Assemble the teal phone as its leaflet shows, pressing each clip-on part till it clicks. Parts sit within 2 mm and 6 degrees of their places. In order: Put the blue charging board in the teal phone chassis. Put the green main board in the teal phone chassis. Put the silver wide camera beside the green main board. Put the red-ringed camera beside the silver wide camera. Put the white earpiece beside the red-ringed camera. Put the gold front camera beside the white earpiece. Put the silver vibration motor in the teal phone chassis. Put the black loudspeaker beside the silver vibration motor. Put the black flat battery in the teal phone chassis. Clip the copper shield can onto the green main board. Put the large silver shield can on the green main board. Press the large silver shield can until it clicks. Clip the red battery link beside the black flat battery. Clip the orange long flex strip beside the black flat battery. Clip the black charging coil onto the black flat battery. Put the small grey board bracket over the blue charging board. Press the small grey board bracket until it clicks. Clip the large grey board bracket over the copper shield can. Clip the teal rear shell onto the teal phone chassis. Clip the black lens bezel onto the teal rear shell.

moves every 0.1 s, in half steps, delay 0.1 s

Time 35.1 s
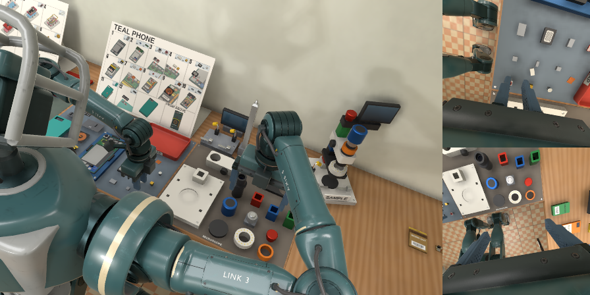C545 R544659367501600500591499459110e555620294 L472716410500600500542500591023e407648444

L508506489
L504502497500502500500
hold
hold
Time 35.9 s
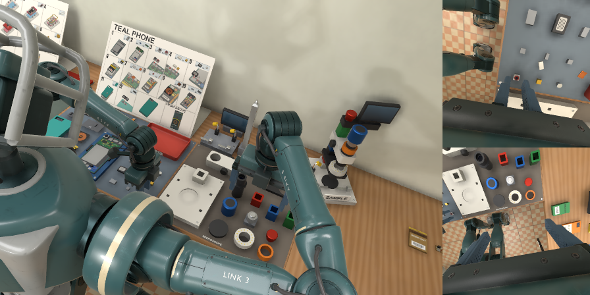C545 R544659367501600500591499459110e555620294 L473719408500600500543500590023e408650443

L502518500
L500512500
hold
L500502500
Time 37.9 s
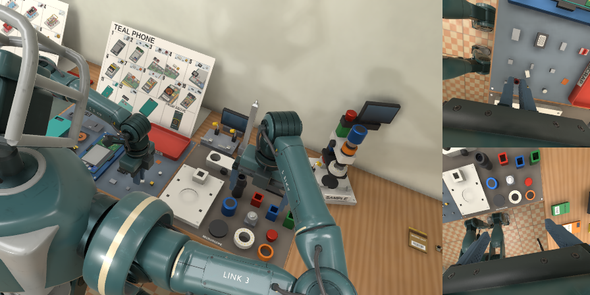C545 R544659367501600500591499459110e555620294 L466714419500600500543500590012e395647447

L447500581
L447502581500498500500
L448502583
L448500583
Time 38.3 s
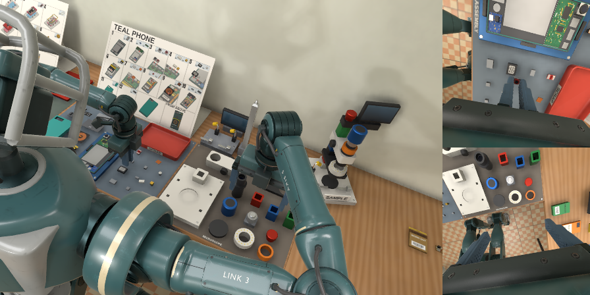C545 R544659367501600500591500459110e555620294 L455714437500600500543500590012e379646448

L447498581
L449500578e453488495
L456500569e465490495
L464502556
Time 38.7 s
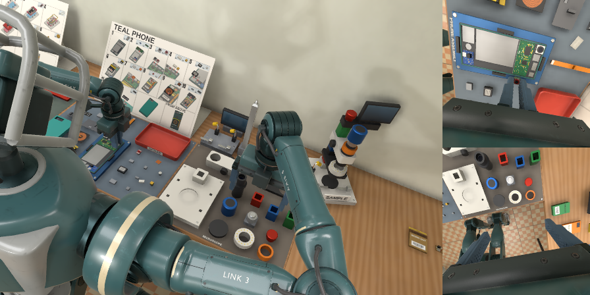C545 R544659367501600500591499459110e555620294 L443714455500600500543500591012e369645447

L475510538
L485518524
L492518511
L498514502
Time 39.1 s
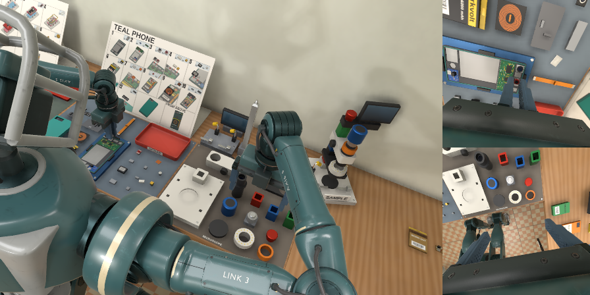C545 R544659367501600500591499459110e555620294 L438717463500600500542500591012e366646446

L500508500
hold
hold
hold
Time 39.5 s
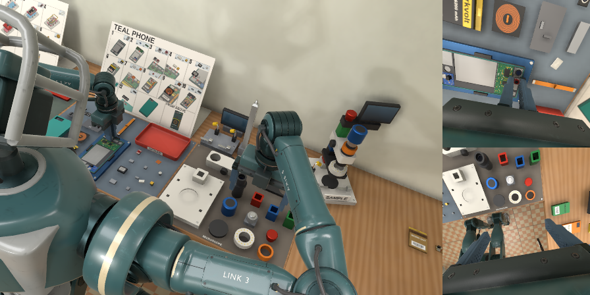C545 R544659367501600500591499459110e555620294 L438718463500600500543500591012e366647446

hold
L502502498
L502506498
L500506498
L500506500
L498504502
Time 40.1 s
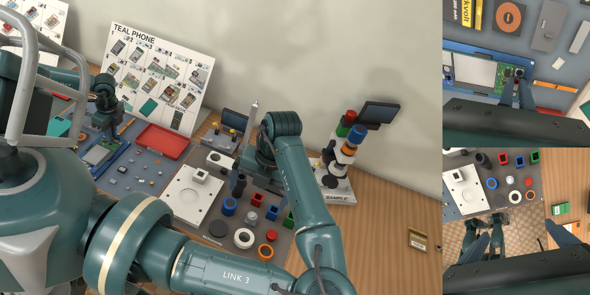C545 R544659367501600500591499459110e555620294 L438719463500600500542500591012e367647446

L499502504
hold
hold
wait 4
L500500500500500500510
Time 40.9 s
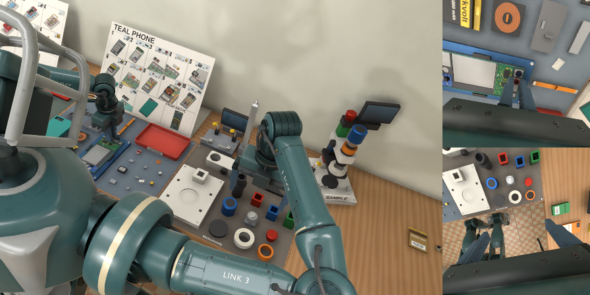C545 R544659367501600500591499459110e555620294 L438720463500600500543500591012e367647446

L500500500500500500506
hold
hold
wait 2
L500492500
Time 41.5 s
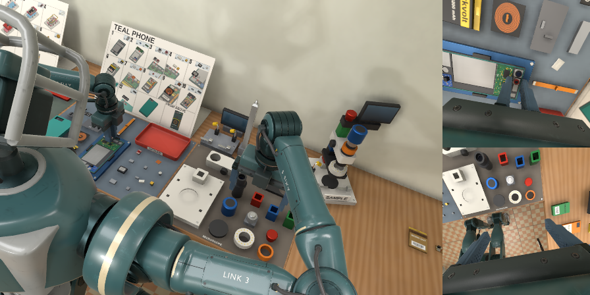C545 R544659367501600500591499459110e555620294 L438720463500600500542500591018e367647446

L502482498
L508480489500496500500
L519484477500492500500
L532490461500488500500
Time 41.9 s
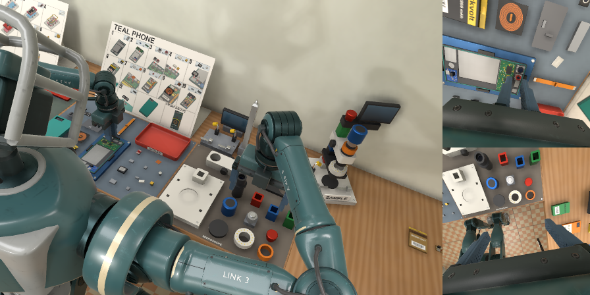C545 R544659367501600500591499459110e555620294 L440716460500600500540500592018e367646447

L543496449500484500500
L549500438500482500500
L554502429500480500500
L558500427500478500500
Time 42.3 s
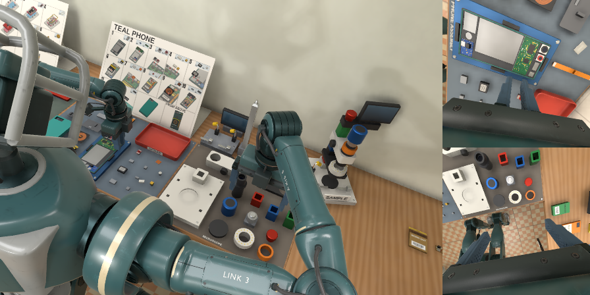C545 R544659367501600500591499459110e555620294 L451716447500600500527500596018e377647448

L558500429500478500500
L558500429500478500500
L556500429500478500500e570502493
L549502438500480500500e562500493
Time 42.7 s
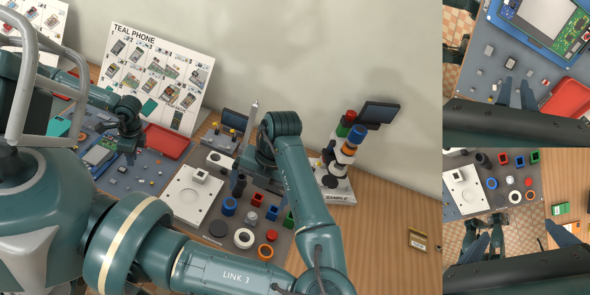C545 R544659367501600500591499459110e555620294 L464715431500600500510500599018e391648447

L539506452500484500500
L527510466498490500500
L517510477498494498500
L506508489
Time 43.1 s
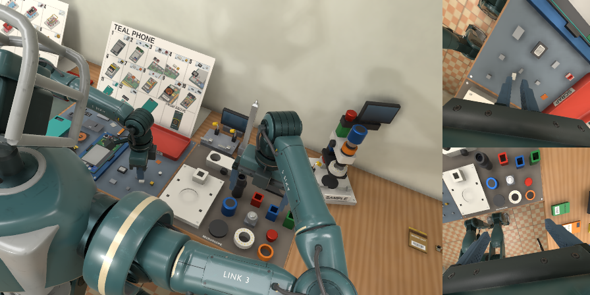C545 R544659367501600500591499459110e555620294 L470717422500600500501500600018e400649446

L502502498
hold
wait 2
L500514500
L500526500
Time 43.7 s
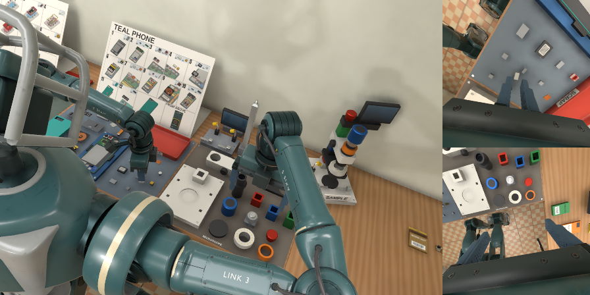C545 R544659367501600500591499459110e555620294 L470718422500600500501500600018e400650446

L500526500
L500518500
L500512502
hold
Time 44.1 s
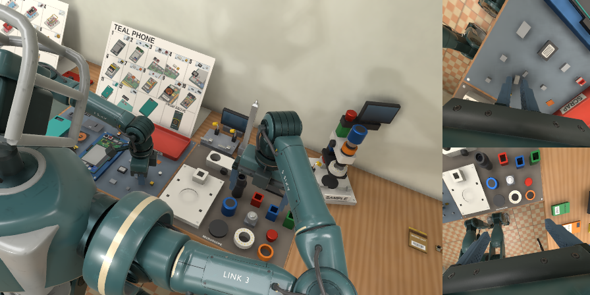C545 R544659367501600500591499459110e555620294 L470723422500600500501500600018e400652445

L500502500
L500500498500500500489
hold
L500500500
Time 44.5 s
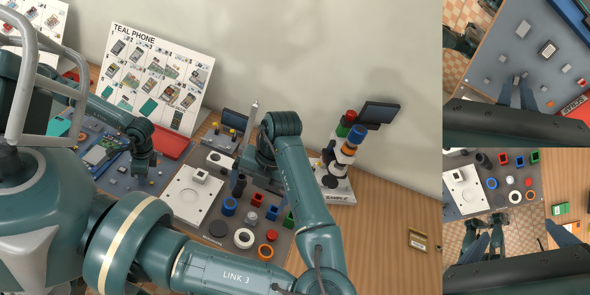C545 R544659367501600500591499459110e555620294 L470723422500600500501500600009e400652445

hold
hold
L500500500500500500497
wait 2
L500490500
L498480502
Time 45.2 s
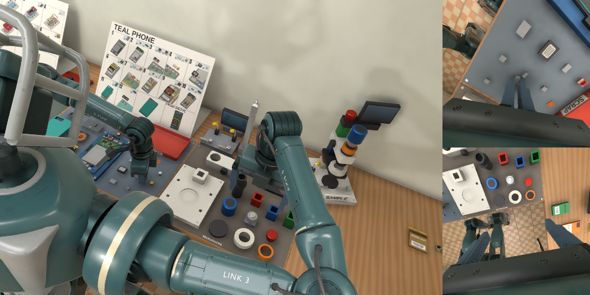C545 R544659367501600500591499459110e555620294 L470723422500600500501500600008e400652445

L490470514500504500500
L480464529500508500500
L467468548500514500500
L457478561500520500500
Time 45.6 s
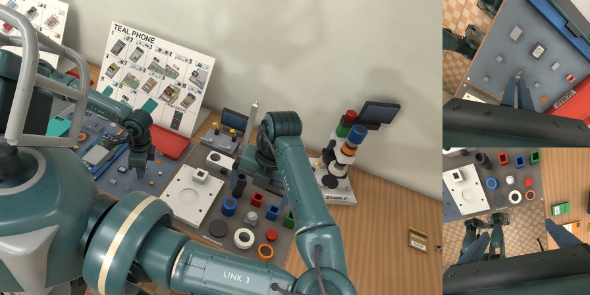C545 R544659367501600500591499459110e555620294 L467716427500600500506500600008e394648447

L447490575500524502500
L440498584500526502500
L438500588500528500500
L440500584500528500500
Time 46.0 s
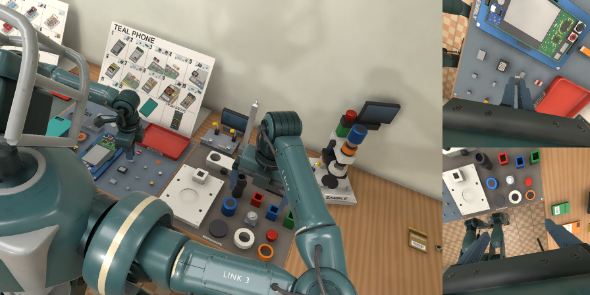C545 R544659367501600500591499459110e555620294 L455714444500600500524501597008e379646448

L447500575500524500500
L459502561502518500500
L472510541502514500500
L482518525500510502500
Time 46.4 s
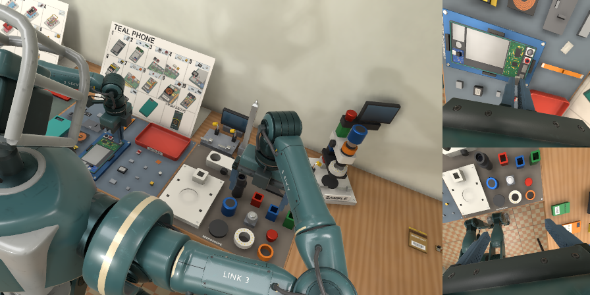C545 R544659367501600500591499459110e555620294 L445715459500600500540500592008e371646447

L492518511
L499514504500500500500
L500508500
hold
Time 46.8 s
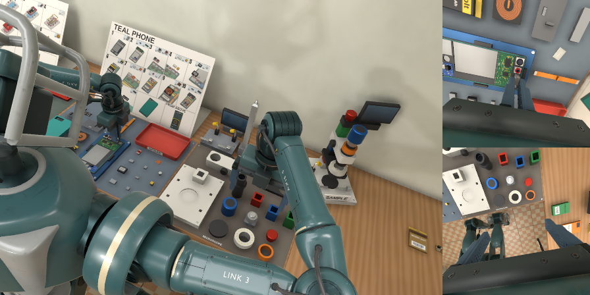C545 R544659367501600500591499459110e555620294 L443718461500600500543501591008e371648447

hold
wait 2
L498502500
L498506498
L498506498
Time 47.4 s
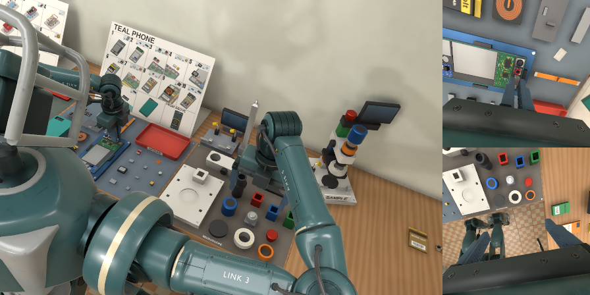C545 R544659367501600500591499459110e555620294 L443719461500600500542501591008e370648447

L500504500
L502504502
L504502501
L504502501
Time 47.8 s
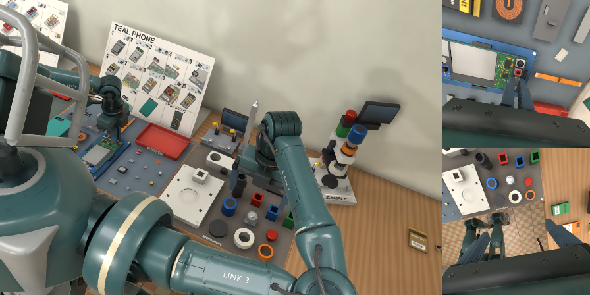C545 R544659367501600500591499459110e555620294 L443720461499600500542501591008e371649447

hold
hold
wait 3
L500500500500500500506e498490500
Le498490500
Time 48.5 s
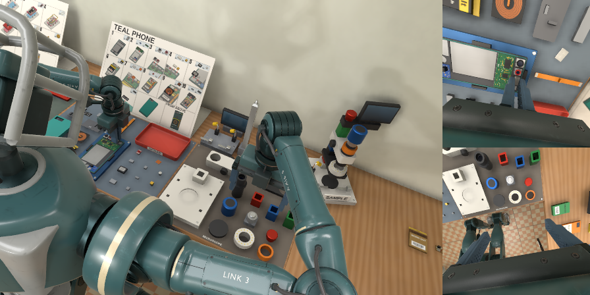C545 R544659367501600500591499459110e555620294 L443720461499600500542501591008e371648447

hold
hold
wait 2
L500492500
L502482498
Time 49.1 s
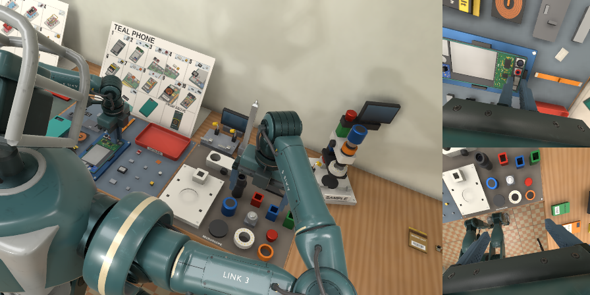C545 R544659367501600500591499459110e555620294 L443719461499600499542501591014e371647447

L510480488
L521484477502500500505
L534490460e525492502
L545498447e541492504
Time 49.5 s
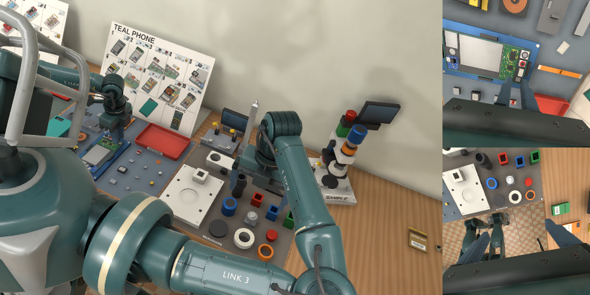C545 R544659367501600500591499459110e555620294 L447715456499600500542500591019e374645448

L557502435
L562502428
L566498425
L565500423
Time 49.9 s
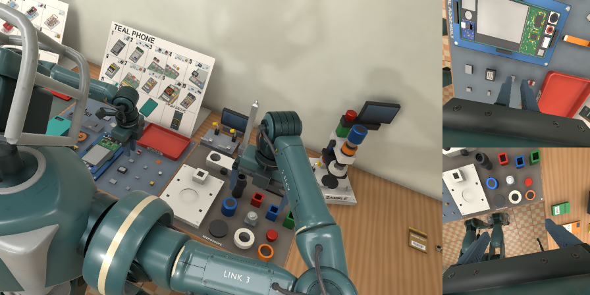C545 R544659367501600500591499459110e555620294 L461716441499600501542500591019e387645448

L565500423
L562500428
L555500437
L543500451
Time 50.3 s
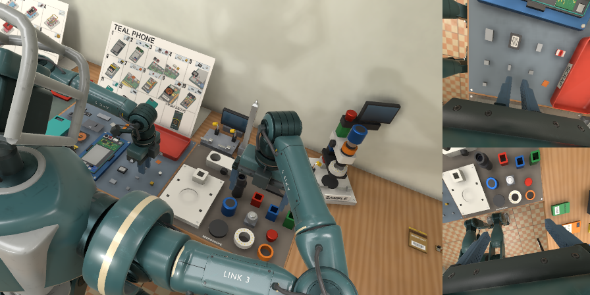C545 R544659367501600500591499459110e555620294 L474716425499600501542500591019e403647445

L531504465
L519508477
L508506489
hold
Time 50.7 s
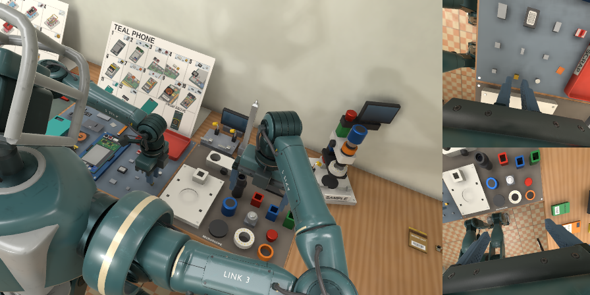C545 R544659367501600500591499459110e555620294 L479717419499600501542500591019e409648443

hold
L500500500
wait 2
L500512500
L500522500
L500522500
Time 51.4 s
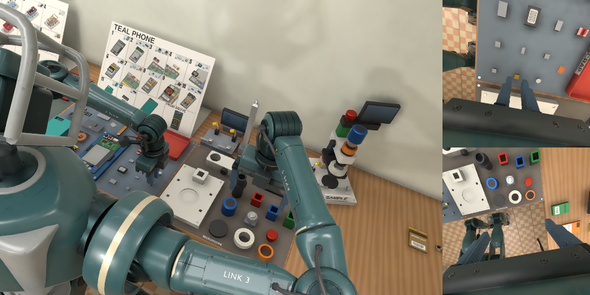C545 R544659367501600500591499459110e555620294 L479719419499600501542500591019e409649443

L500516500
L500510500
L500506500
hold
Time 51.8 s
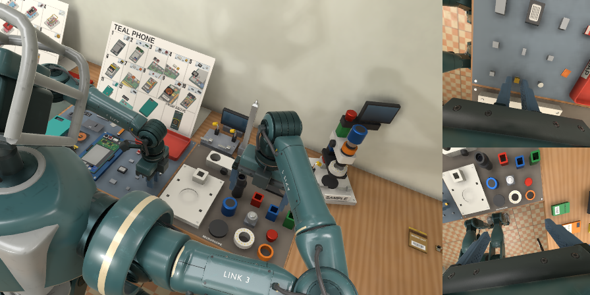C545 R544659367501600500591499459110e555620294 L479722419499600501542500591019e409651443

hold
L500500500500500498489
hold
hold
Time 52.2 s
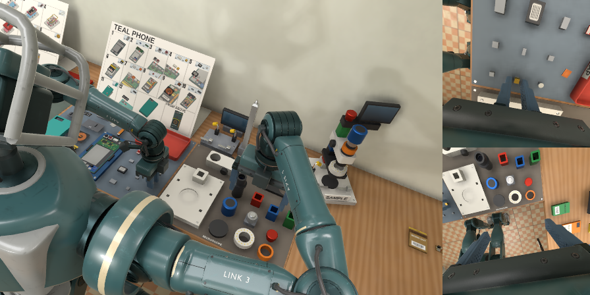C545 R544659367501600500591499459110e555620294 L479722419500600500542500591012e409651443

hold
L500500500498500500497
hold
hold
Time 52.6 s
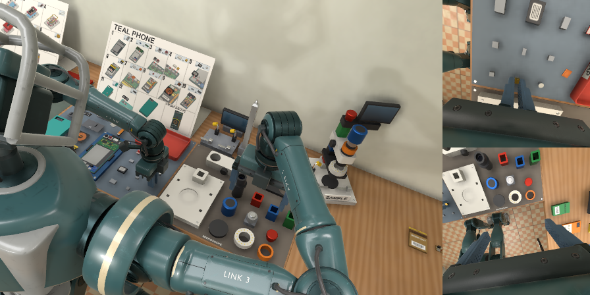C545 R544659367501600500591499459110e555620294 L479722419500600500542500591009e409651443

hold
L500490500
L498478502
L492468511
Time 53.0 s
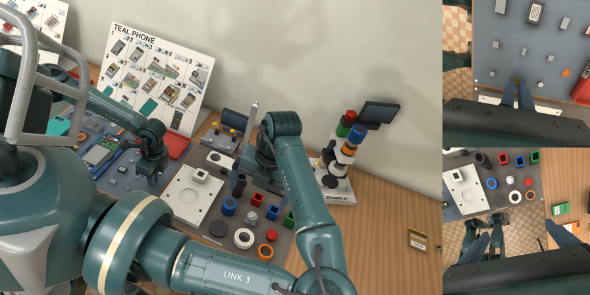C545 R544659367501600500591499459110e555620294 L479719419500600500542500591009e408650443

L481466523
L469476539
L459492551
L451500562
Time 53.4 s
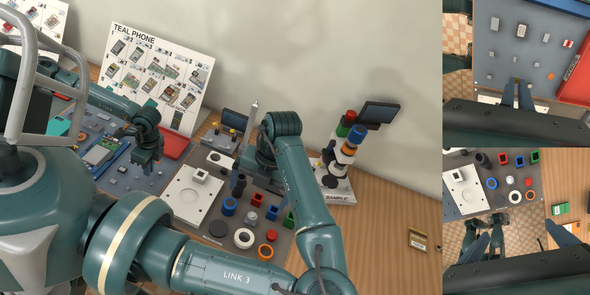C545 R544659367501600500591499459110e555620294 L472714427500600500542500591009e400647446

L445500567
L444500569
L444500571
L442500571502500502500e442490503
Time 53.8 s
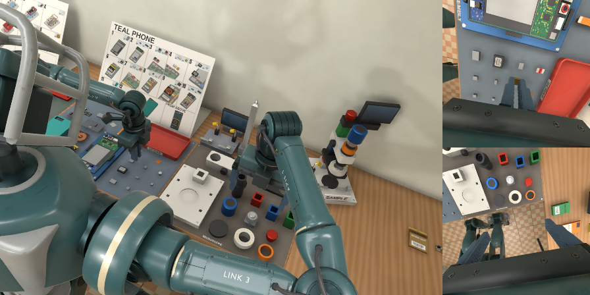C545 R544659367501600500591499459110e555620294 L460715443500600499542501591009e386646448

L444500569e445490500
L452500560e455496499
L461504548e467498499
L473510534
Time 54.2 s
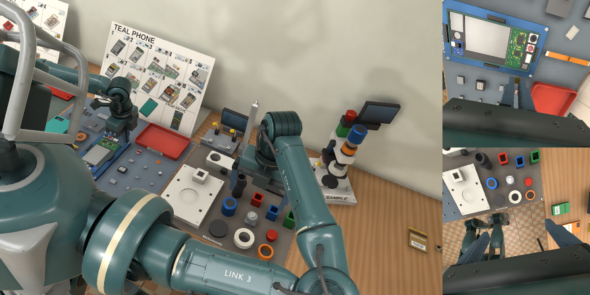C545 R544659367501600500591499459110e555620294 L449715456500600500542500591009e376645448

L483516523500500500500
L491518509
L498516502
hold
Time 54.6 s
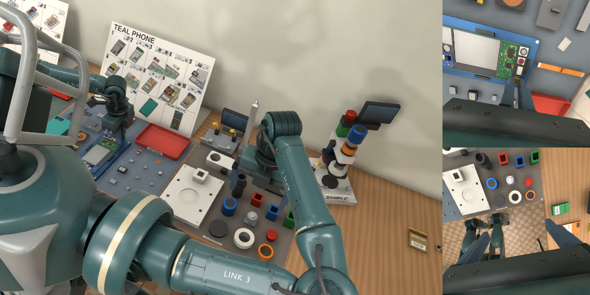C545 R544659367501600500591499459110e555620294 L447718459500600500542500591009e374646448

hold
L500500500
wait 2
L498502500
L498506498
L498508498
